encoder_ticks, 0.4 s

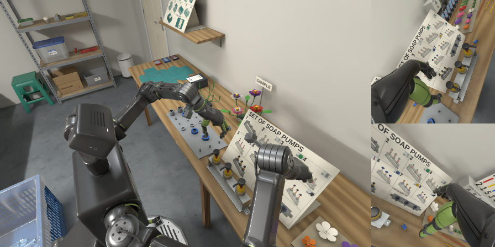R joints 100 55 -63 92 -105 95 -147, 530 -311 269, 0 0 -100, 100 0 0, 96, tips 15 -12 123, 21 106 124, 4 106 125, -13 107 122, -28 104 102. L joints 107 27 -76 98 87 -79 37, 476 10 245, 0 0 -100, -79 61 0, 48, tips 15 -16 124, 23 -78 125, 7 -79 125, -10 -40 66, -21 -39 60. Torso joints 271. Base. Camera 134 -522 849, 29 71 -65, 89 -45 -9
3190,2669,1335,3094,855,3133,375,96,15,-12,123,21,106,124,4,106,125,-13,107,122,-28,104,102,3268,2360,1186,3166,3036,1145,2468,48,15,-16,124,23,-78,125,7,-79,125,-10,-40,66,-21,-39,60,271,0,0,2048

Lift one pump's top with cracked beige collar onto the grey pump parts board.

3190,2669,1335,3093,855,3134,375,96,15,-12,123,21,106,124,4,106,125,-13,107,122,-28,104,102,3197,2358,1204,3138,3089,1208,2246,51,15,-13,124,24,-80,125,7,-80,125,-10,-40,66,-21,-39,60,271,0,0,2048
